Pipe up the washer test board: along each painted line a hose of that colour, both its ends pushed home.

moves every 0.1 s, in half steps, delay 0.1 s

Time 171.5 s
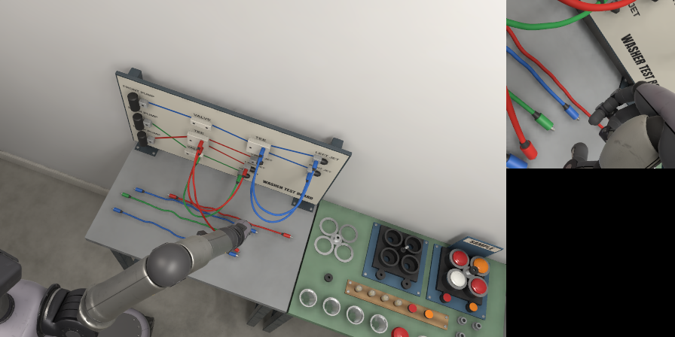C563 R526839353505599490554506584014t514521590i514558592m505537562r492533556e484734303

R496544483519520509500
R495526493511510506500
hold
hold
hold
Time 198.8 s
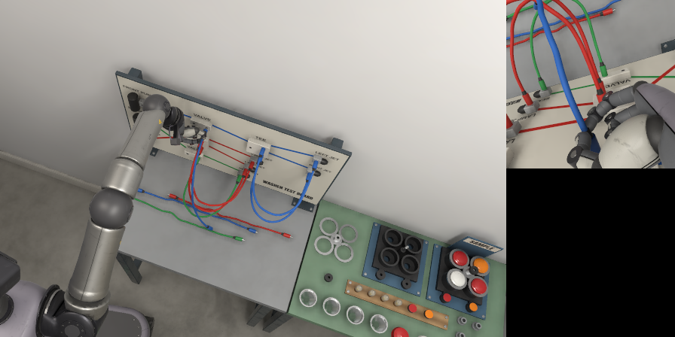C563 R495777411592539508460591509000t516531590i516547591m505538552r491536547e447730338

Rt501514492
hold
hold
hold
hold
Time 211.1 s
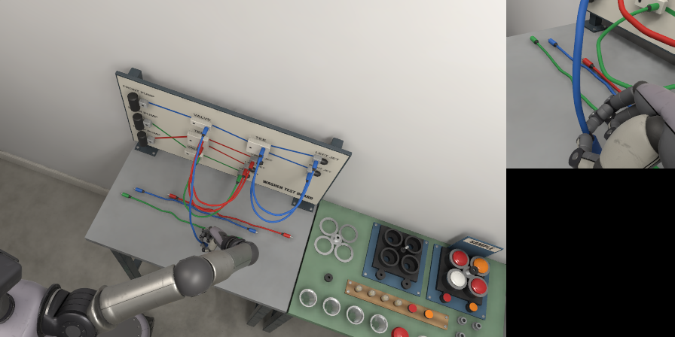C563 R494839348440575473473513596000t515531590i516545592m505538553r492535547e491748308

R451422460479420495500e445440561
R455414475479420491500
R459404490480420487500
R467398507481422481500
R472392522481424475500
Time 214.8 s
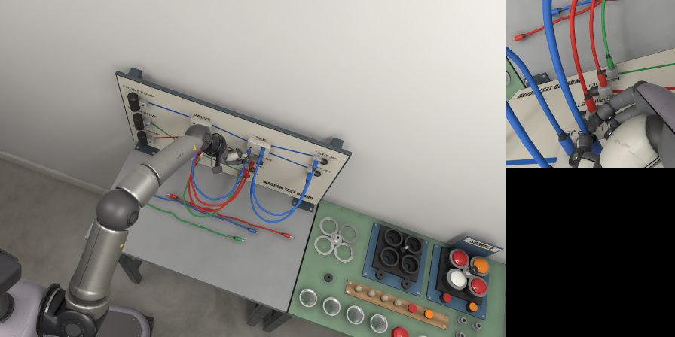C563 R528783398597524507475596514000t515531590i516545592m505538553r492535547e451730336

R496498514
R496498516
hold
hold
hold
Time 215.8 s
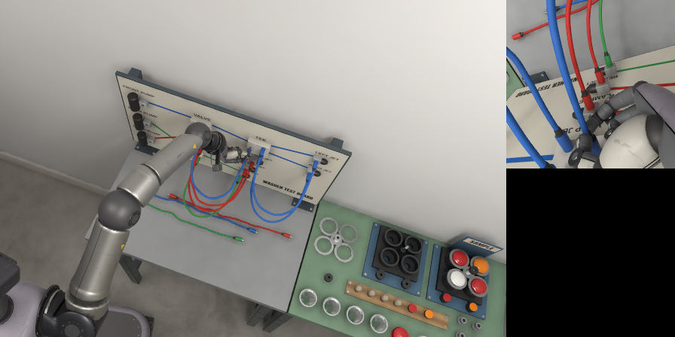C563 R528783400597524507475596514000t515530590i516545591m505538553r492535547e452732338

hold
hold
R501500520
R502498527
R503498533
R505500537
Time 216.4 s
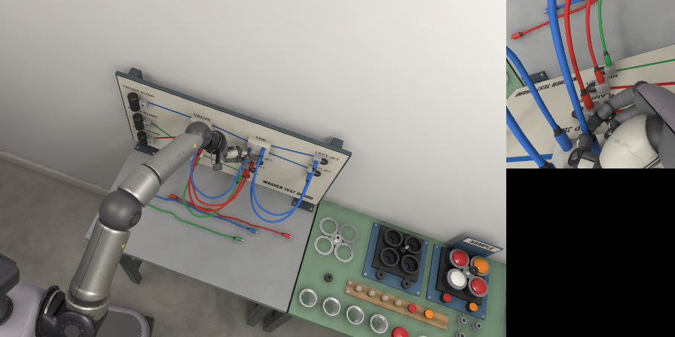C563 R528783400597524506475596514000t515530589i516545591m505538553r492535547e452733338

R504500539
R503502533
R497500518
R495500505
R493498495
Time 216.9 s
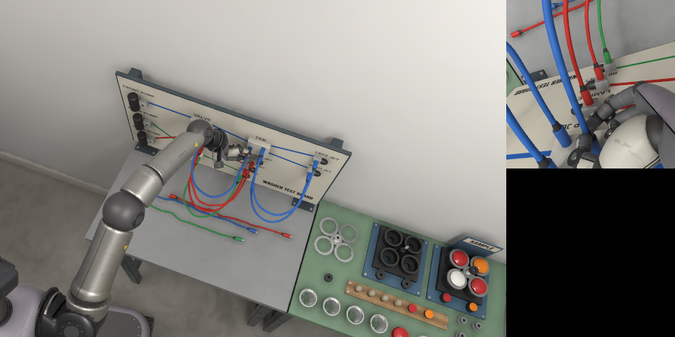C563 R529783401597524507475596514000t515530589i516545591m505538553r492535547e453734339

R492498489
R494498489
hold
hold
hold
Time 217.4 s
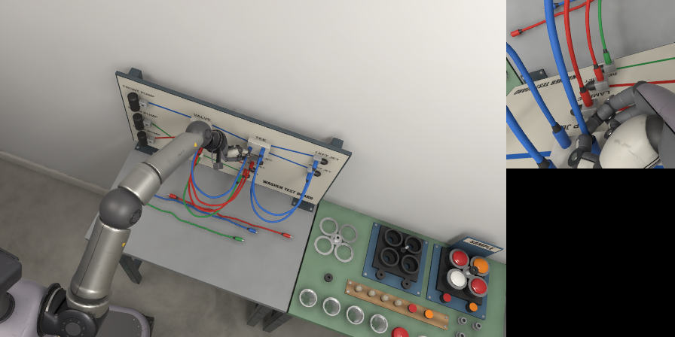C563 R528783401597524507475596514000t515530590i516545592m505538553r492535547e452731337

hold
Rt501513493i502488492m500500501r500501500
Rt501506497i501496496m500499504r500500503
Rt500498500i499506499m500499507r500499504
Rt500495501i499509500m500500506r500497506
Rt500495501i498509500m500500505r500498506
R496496497t500495500i499505500m500500502r500500505
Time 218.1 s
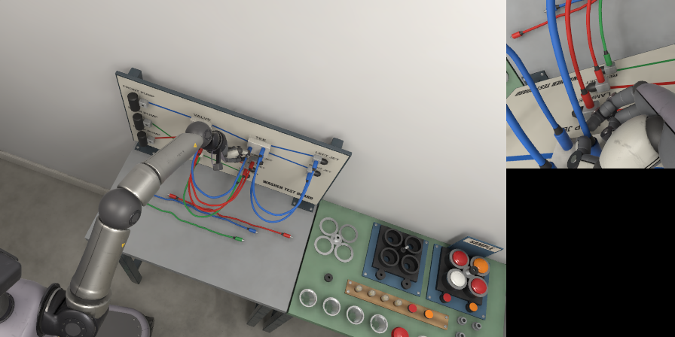C563 R528783400597524507475596514006t515526591i515553592m505537560r492533553e451731337

Rt500498500m500500503
hold
Rt500501500
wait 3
R488496500t500496500i500503500
R477492503
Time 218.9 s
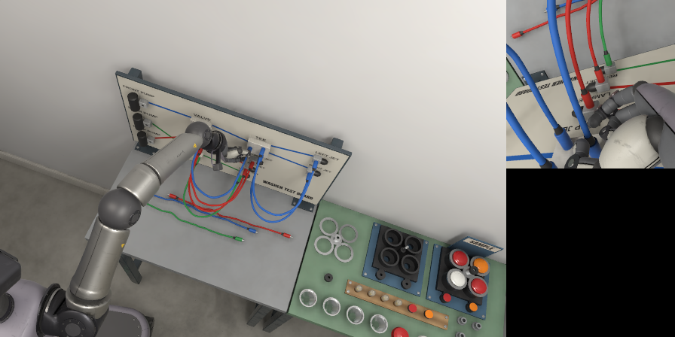C563 R528782400597524507475596514009t515525590i515555591m505537562r492534556e451730337

R469490506
R467486503
R481478493501498506500
R498464475502500512500
R516440448503510521500
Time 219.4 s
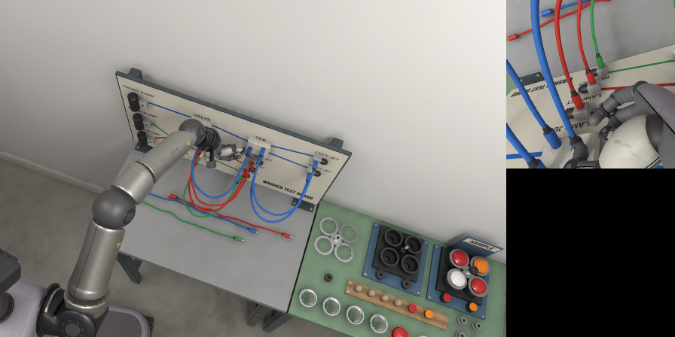C563 R524780400596526508473595514013t515521590i515557591m505537563r492534556e449728335

R526422417502522525500
R526420391504540527500
R521440370508554525500
R511484360515564524500
R500530361521568521500
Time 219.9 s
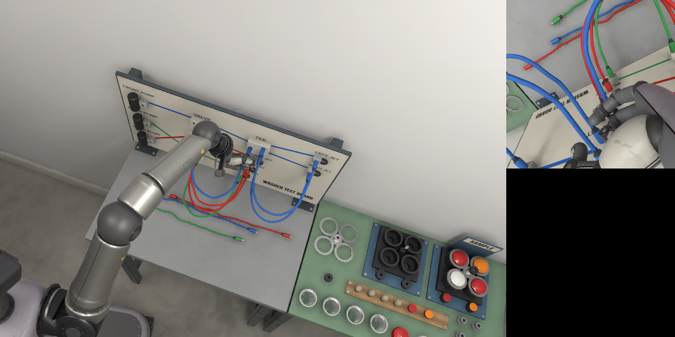C563 R529768380590542486463589527013t515521591i515557591m505537563r492534556e454720324

R491572367526566518500
R484600378530564515500e484470455
R480620390534558513500e487478466
R476634401539556512500e494486475
R476644416543552508500
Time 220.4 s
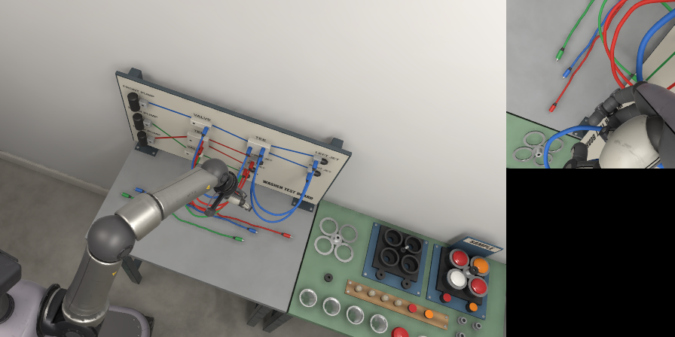C563 R526787356573556462471577557013t515521591i515557591m505537563r492534556e452714315

R476650430547552507500
R475654452552550504500
R476654472558548503500
R480648501563544501500
R484638528567542500500
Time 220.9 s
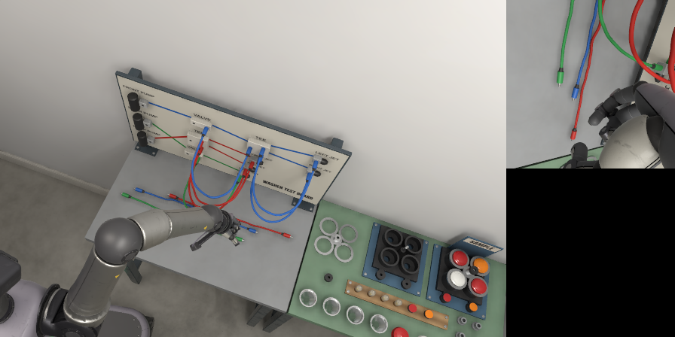C563 R521817347558572463493550586013t515521591i515557591m505537563r492534556e458718316

R492628551567538498500
R499618564567536496500
R505606565559532497500
R508592556551528497500
R510570540539522498500
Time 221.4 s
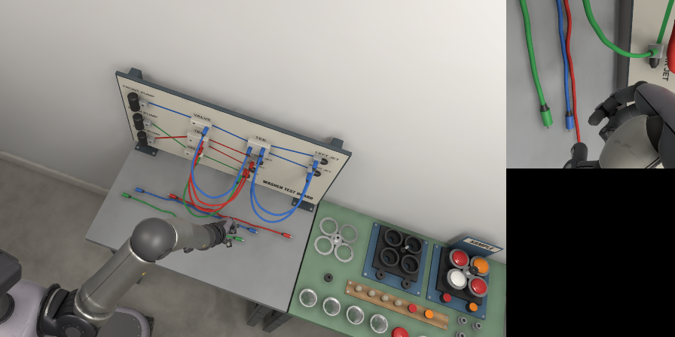C563 R521841358552583481516512598013t515521591i515557591m505537563r492534556e474733321

R509550524527516498500
R506528513e531536494
R501512506508504499500e519520493
hold
hold
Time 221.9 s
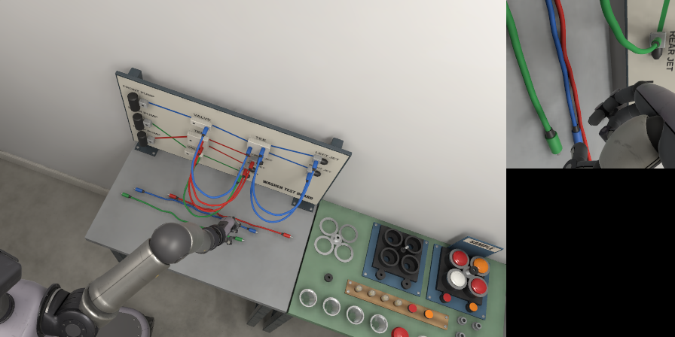C563 R522848361552585488523500597013t515521591i515557591m505537563r492534556e480740321

R498498500
hold
R500502500t500504500i500497500
R502516498t500503499i500498499r500500499
R506534499498498498500t500503500i500498500
R508548497t500502499i500498499m500500499
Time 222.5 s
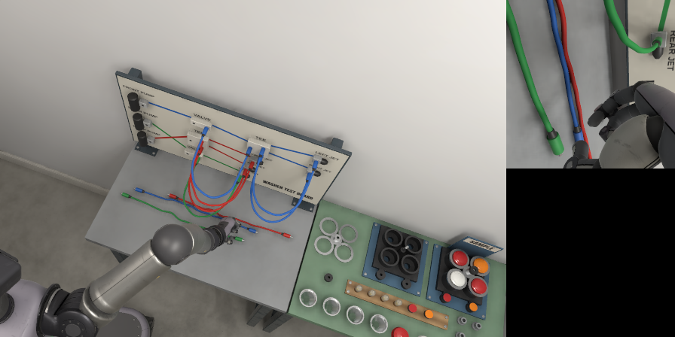C563 R523850361552585488523500597010t515524590i515555591m505537563r492534555e481742321

R510556498t500505498i501494498m500500497r500500498
R508550497t500499500i500499500m500499500r500499500
R504536499t500503499i500496499m500500499r500500499
R502522498t500499501i500501501m500500502r500500501
Rt500499501i500502501r500500501
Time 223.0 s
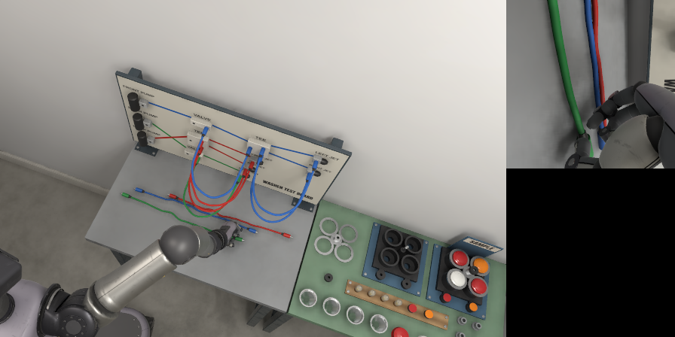C563 R525858361553584488522500598005t515527589i515551590m505537561r492534554e484750323

hold
Rt500503501i500497501
hold
hold
Rt500503500i500496500
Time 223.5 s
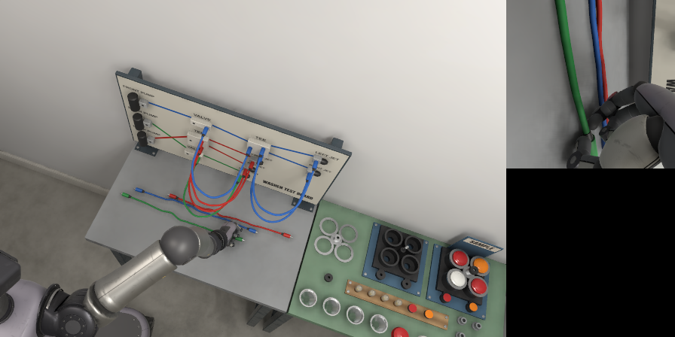C563 R525859361553584488522500598002t514529590i515550591m506537563r492534555e484750323

Rt500503500i500496500
Rt501500500i500498500
Rt501502499i501497499m500500499
Rt501507496i501493496m500500497r500500498
Rt502510495i502490495
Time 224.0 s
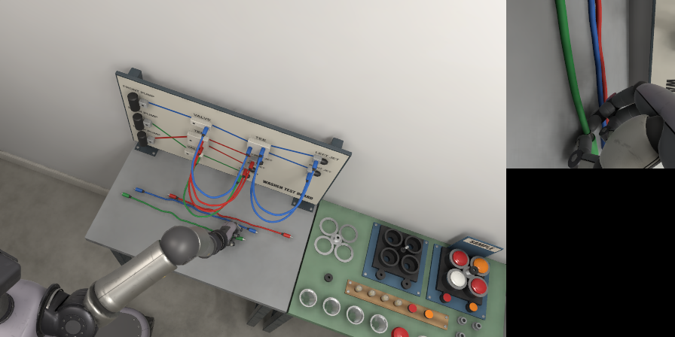C563 R525859361553584488522500598000t514530590i516548591m506537561r492534555e484750323

Rm500500497r500500497
Rm500500497
R496500497r500500498
Rt501509496m500500497r500500498
Rr500500498
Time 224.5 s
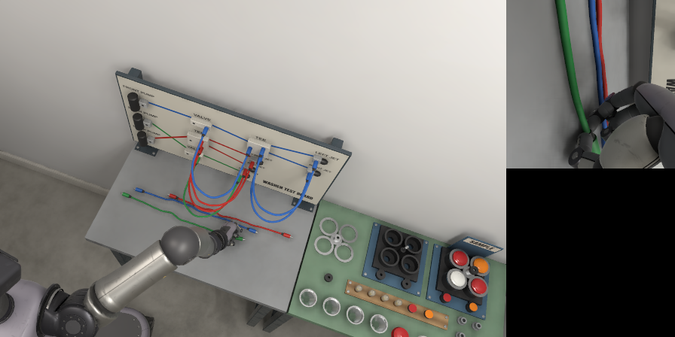C563 R525859361553584488522500598000t515531590i516547591m506537557r492534551e484750323

hold
Rt501511494i501489494m500500498r500500498
R499494496502496502500t502513493i502488493m500500498r500501498
R497490492503488507500i501488493m500500498
R499482480504478517500i500488493m500501498r500501498
R498472469500468526500t501509495i501491495
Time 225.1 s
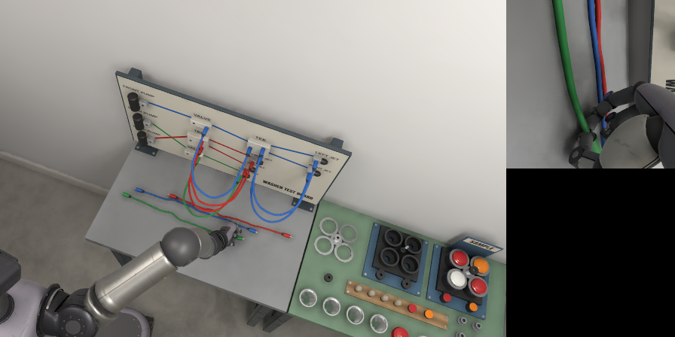C563 R525858361551585490519500598000t515532590i517547591m506537554r492535549e487749319

R496470457487458536500t500505498i500494498r500501499
R495472449472454542500r500501499
R496474445457452542500
R496472443448452537500t501508496i501493496
R496466445441454532500
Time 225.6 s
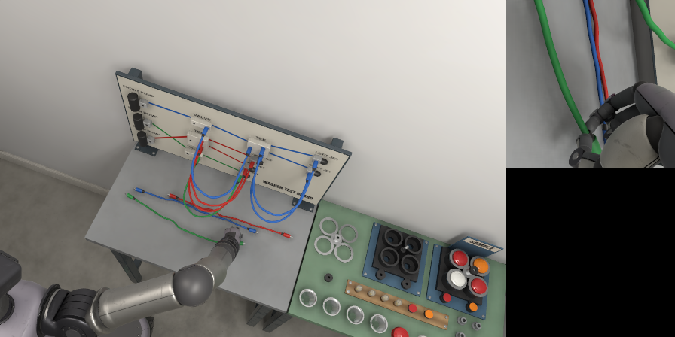C563 R524853353532594490491514599000t514531590i516547592m506538553r492536547e494748294

R495452449436456525500t502509495i502492495e496492501
R493430454431458518500t502511494i502490494
R490404460430460510500t502512494i502489494
R486374472431466500500t501513493i501488493
R483350481435474490500t502514492i502487492
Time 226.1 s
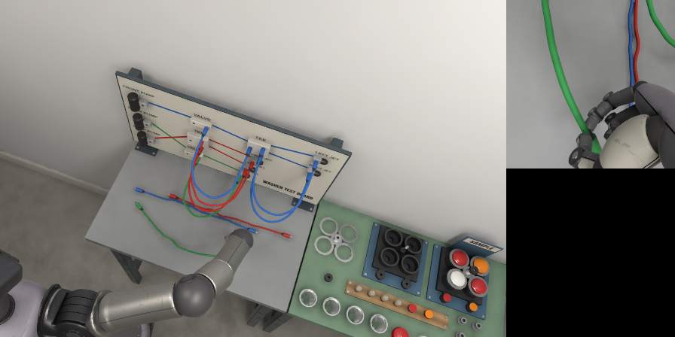C563 R523842342527587458461549578000t515531590i517546591m506538553r492536547e491742298

R481334495442482483500
R477326507451488477500e420414551
R475326521458490472500i503487492e417422544
R473326532465492466500
R471332546469490463500
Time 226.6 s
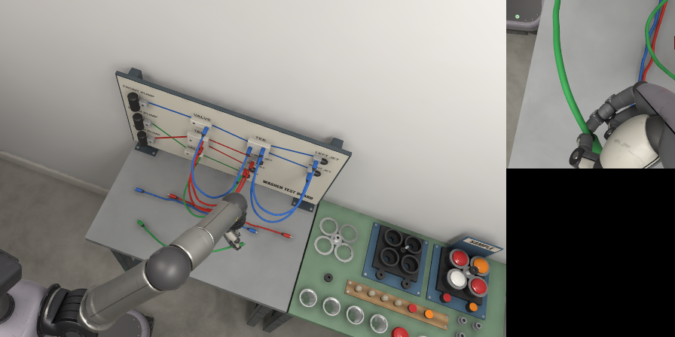C563 R521810342542564435461577551000t514531590i516546591m506538553r492536547e475726307

R465338560476486460500
R460348577480478457500
R454358592484470455500
R449374610491458454500
R443390623497450455500
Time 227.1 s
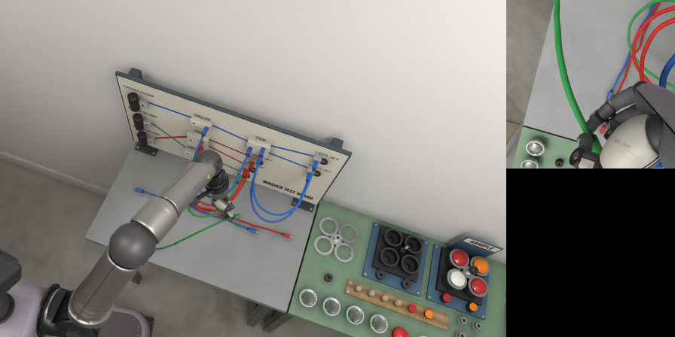C563 R515779355565539435480592535000t514531590i516546591m506538553r492536547e457717317

R438412632504440456500
R431430637508434459500
R421450636513428466500t502512493i503489493e435490515
R412472633514426474500t501508496i501492496r500501500e446492508
R393500620510426485500t501506497i501494497e455492501
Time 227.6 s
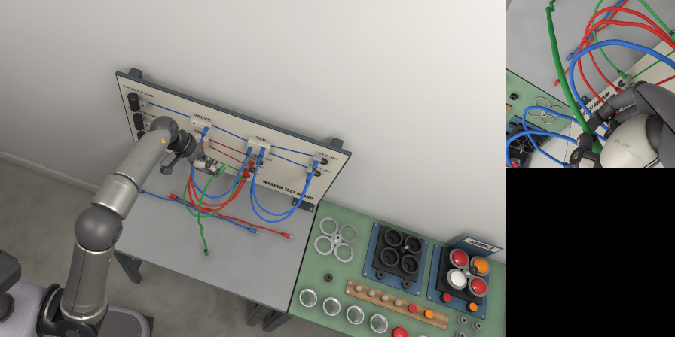C563 R504763382593519469492594533000t514531590i516546591m506538553r492536547e442715322

R378526601505432495500t501508496i501493496
R366556575497444508500t501510495i502491495
R359580550489458519500t501511494i502490494
R362598532486472528500t502510495i502491495
R367608527485484536500t501511494i501490494
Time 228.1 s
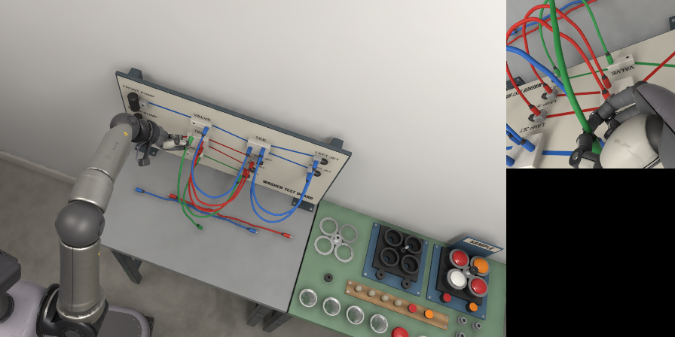C563 R481771400598520507479594528000t515531590i517546592m506538553r492537547e435715324

R374612534488492543500t502512493i501488493
R378612547493498547500t501514492i500487492
R385608564499500548500t501510495i499491495
R396602578504500543500t501511494i501490494
R415586582506494529500t502512493i502488493
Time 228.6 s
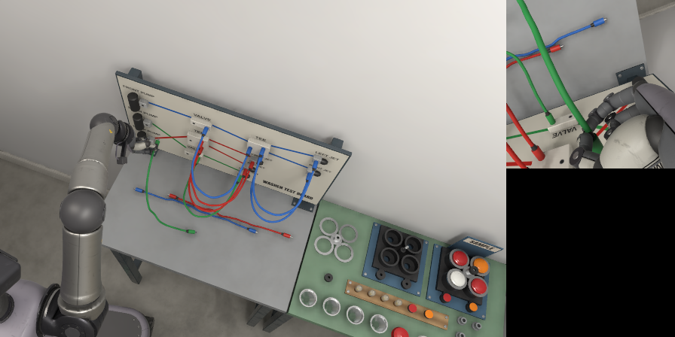C563 R457793408588547510452585521000t514531590i516546592m506538553r492537547e436725336

R436566579504490515500t502514492i502487492
R456542562502488502500
R475522543499488494500
hold
Rt502510494i502490494
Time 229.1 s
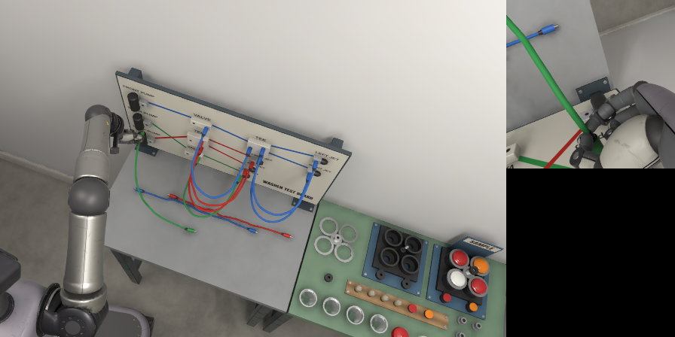C563 R446805422583553515445581519000t514532590i516546592m506538553r492537547e432736345

Rt501507497i501494497
hold
Rt501507497
hold
hold
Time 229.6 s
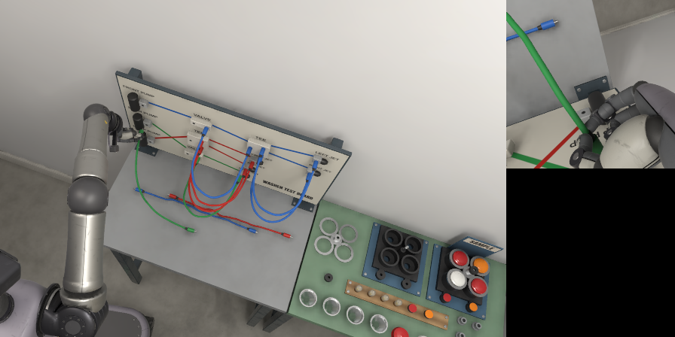C563 R446805423584552516446582518000t514531591i515547592m506538553r492537547e432736345

hold
hold
R501498496
hold
hold
R498498498
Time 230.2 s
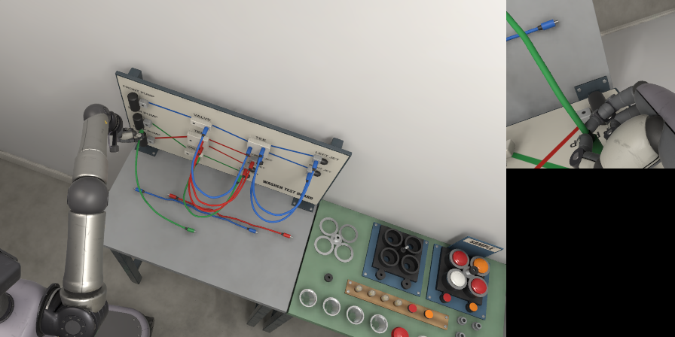C563 R446805422584552516446582518000t514531591i515547592m506538553r492537547e432736345

hold
hold
R506500503508498499500
R513502508516496500500
R517502511
R512500512
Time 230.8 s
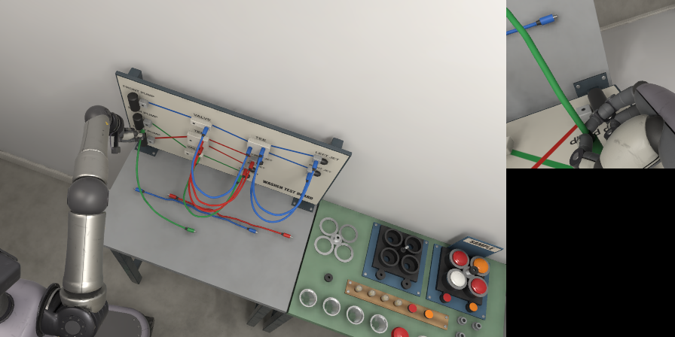C563 R448805424584551520445581522000t514531591i515547592m506538553r492537547e433735345

R506500513
R502498514
R498496514
R494492513
R492490513
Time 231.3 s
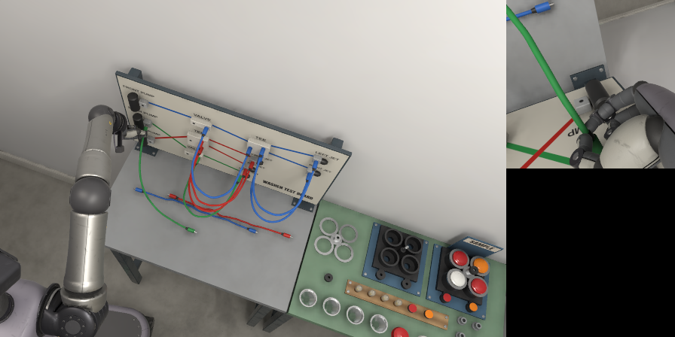C563 R449805426583551521445581523000t514531591i515547592m506538553r492537547e433737346

R492492515t502509495i502492495
R494494513t501510495i502490495
Rt501511494i502489494
Rt501513493i501488492
Rt501514492i502487491
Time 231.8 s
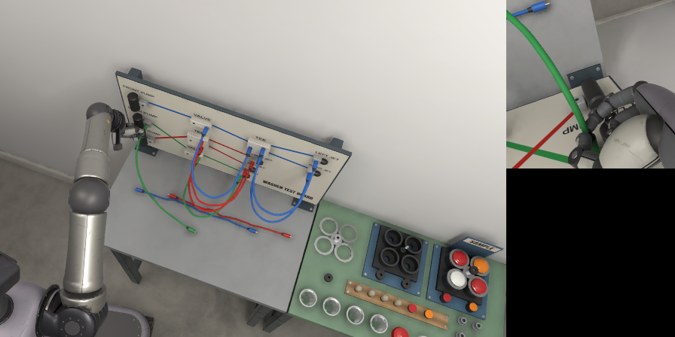C563 R447804427583551521445581523000t515531590i516546592m506538553r492537547e433738347

Rt501515492i502486491
hold
hold
R501496506511488496500
R503496507517476492500
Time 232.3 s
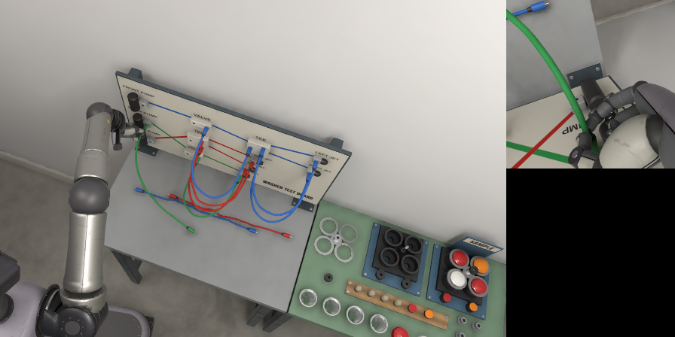C563 R447804427583551522445581523000t516531590i516546592m506538553r492537547e433738346

R504496511524468489500
R507496519524466491500
R507498531517474492500
R508498540
R508498540
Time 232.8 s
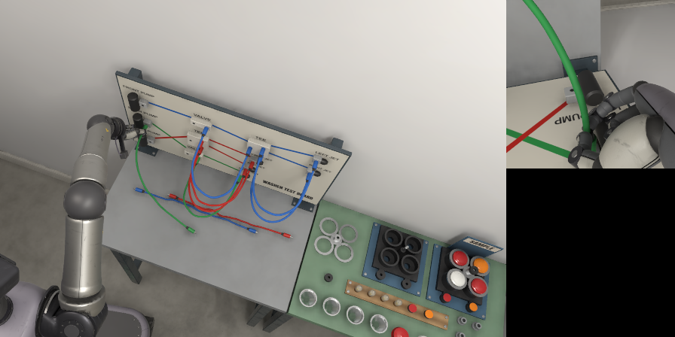C563 R448804429580542542446581523000t516532590i517546591m506538553r492537547e433733343

hold
R501498518
R497496506
R497496495e503478482
R496496489e501478482
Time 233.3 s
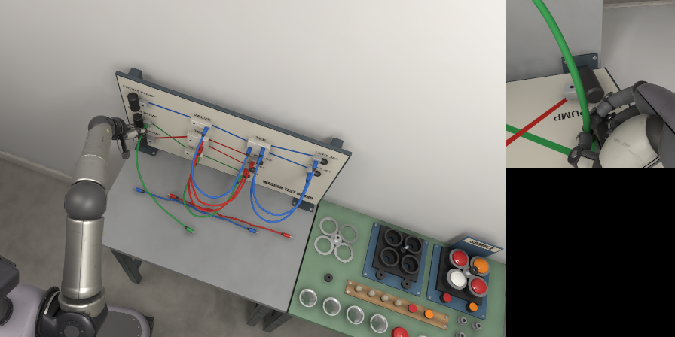C563 R448804429580542544446581523000t516532590i517546591m506538553r492537547e433732342

R494496489
hold
Rt501512493i502488492
Rt501514492i502487491
R495496493i503486490
Ri503486491
hold
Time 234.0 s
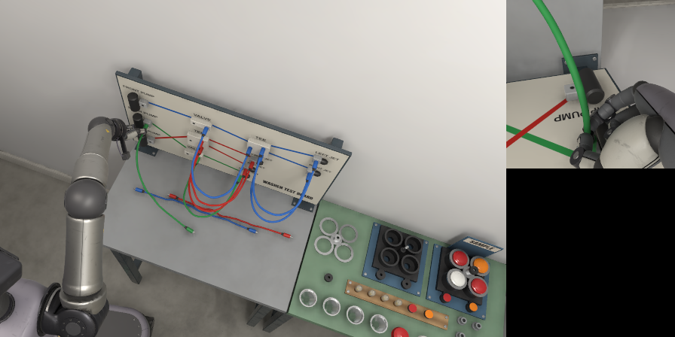C563 R448804428580541544446581523000t514532590i515546592m506538553r492537547e433730341

Rt502509494i502491493m500499502r500499502
Rt501500498i500500498m500500505r500499504
Rt500494500i499506499m500498507r500498507
Rt500493500i498507500m500499507r500499505
Rt500493501i498507500m500500505r500499504
Rt500497500i499503500r500499503
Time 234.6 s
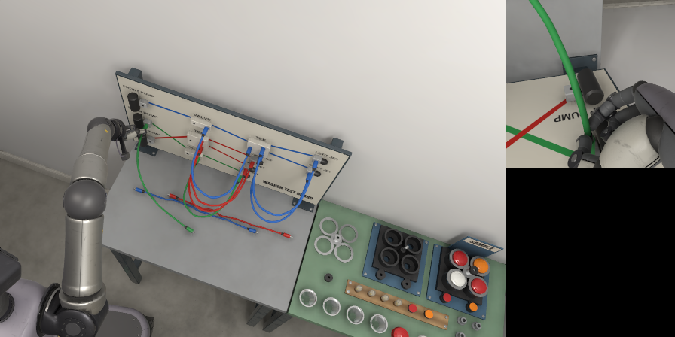C563 R448803427580541544446581523005t514527590i515552591m506536560r492535553e433730341

Rt500499500
hold
hold
hold
R488492496t500496500i500503500
R479486495
